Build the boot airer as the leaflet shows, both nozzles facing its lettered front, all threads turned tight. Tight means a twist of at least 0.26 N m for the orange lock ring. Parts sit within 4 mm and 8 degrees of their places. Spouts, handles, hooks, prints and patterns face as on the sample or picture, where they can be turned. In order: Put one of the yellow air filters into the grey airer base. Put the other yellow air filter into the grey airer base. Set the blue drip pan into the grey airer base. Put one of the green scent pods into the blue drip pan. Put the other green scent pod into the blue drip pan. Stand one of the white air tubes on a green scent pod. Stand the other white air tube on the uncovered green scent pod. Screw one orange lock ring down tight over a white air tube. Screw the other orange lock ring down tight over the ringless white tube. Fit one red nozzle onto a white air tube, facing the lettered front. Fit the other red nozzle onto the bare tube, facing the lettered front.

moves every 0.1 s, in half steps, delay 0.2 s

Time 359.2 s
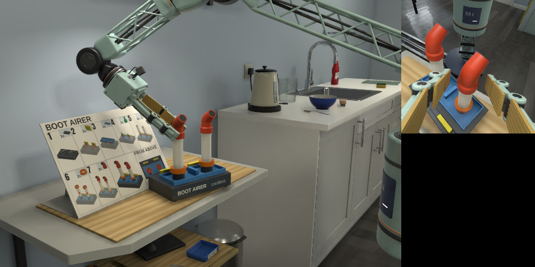C514 R480574563576563484479500402075e518464556

R482494504500500504500
R470490507501500506500
R461488508503500510500
R449486511503500512500
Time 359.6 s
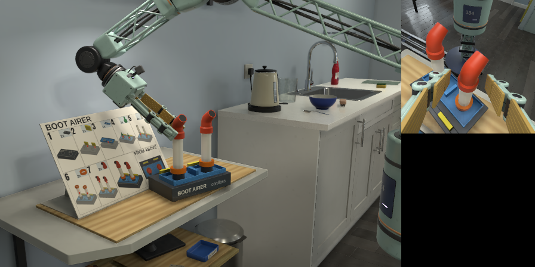C514 R478573563575564484479500402075e518464557

R443482511503500512500
R449486513501500512500
R461490510501500510500
R472492507
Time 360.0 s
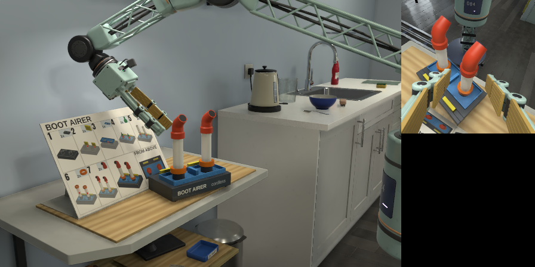C514 R467570565569570485479500402075e517467557

R480496504500500504500
R492498501
R498498500
hold
